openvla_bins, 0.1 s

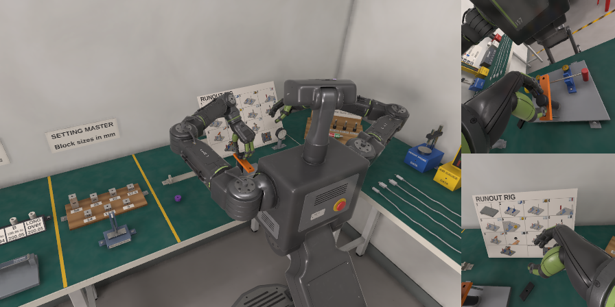R 198 -163 1439, -64 70 30, -24 -56 79, 45, tips 15 17 124, 24 76 126, 6 76 126, -10 40 66, -21 39 60. L 46 2 1324, -2 82 57, -75 -39 54, 27, tips 14 -25 125, 24 -67 125, 6 -66 125, -10 -42 56, -22 -42 51. Base. Camera 882, 2 -82 -57

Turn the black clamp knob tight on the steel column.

127 128 128 128 128 128 119 128 128 128 128 128 128 128 128 128 128 128 128 128 128 128 128 128 128 128 99 108 93 128 129 128 128 126 128 128 126 128 128 128 129 128 128 128 128 128 128
